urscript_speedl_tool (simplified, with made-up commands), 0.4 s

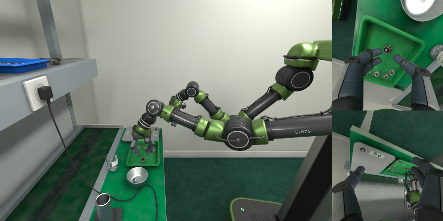R 27 435 852, -40 87 -30, 60 0 -80, 105, tips 0 -61 146, 12 60 147, -12 60 147. L -93 498 619, 3 100 2, -94 4 -34, 25, tips 0 22 145, 12 -21 146, -12 -20 146. Camera 554, 2 40 92, 100 -4 0

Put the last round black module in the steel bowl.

right: speedl(in_tool([0.000, 0.000, 0.000, 0.00, 0.00, 0.00]), a=5)
right: rq_move(43)
right: set_thumb([0.000, 0.000, 0.000])
right: set_index([0.000, 0.000, 0.000])
right: set_middle([0.000, 0.000, 0.000])
left: speedl(in_tool([-0.002, 0.001, 0.080, 0.00, 0.00, 0.00]), a=5)
left: rq_move(184)
left: set_thumb([0.000, 0.000, 0.000])
left: set_index([0.000, 0.000, 0.000])
left: set_middle([0.000, 0.000, 0.000])
